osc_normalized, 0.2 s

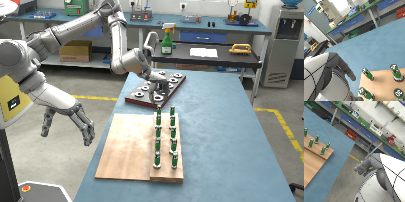R 495 -355 261, 0 0 -100, 100 0 0, 104, tips 9 -10 133, 25 112 135, 7 113 135, -11 113 131. L 676 176 116, 4 3 -100, -77 -63 -5, 25, tips 14 -22 134, 16 -79 135, 7 -47 81, -11 -43 72. Base. Camera 795 -953 694, -12 88 -46, 99 15 3

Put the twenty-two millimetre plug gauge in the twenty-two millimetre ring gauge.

[0.000, 0.000, 0.000, 0.000, 0.000, 0.000, -1.00, 0.000, 0.000, 0.000, 0.000, 0.000, 0.000, 0.000, 0.000, 0.000, 0.000, 0.000, 0.000, 0.002, 0.001, -0.040, 0.000, 0.000, 0.000, 0.61, 0.006, -0.020, 0.001, 0.004, 0.026, 0.000, 0.000, 0.000, 0.000, 0.000, 0.000, 0.000, 0.000, 0.000, 0.000]
